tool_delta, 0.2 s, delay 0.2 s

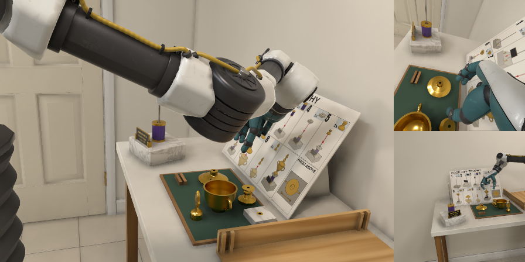R 136 346 898, -35 94 -2, -6 0 100, 56, tips 15 12 124, 23 83 125, 7 83 125, -10 40 66, -21 39 59. Base. Camera 498, 2 34 94, 100 -6 0

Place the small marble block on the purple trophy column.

R445411511503498493499t500500500i500501500m500501500r500500499l500500500 B500500500
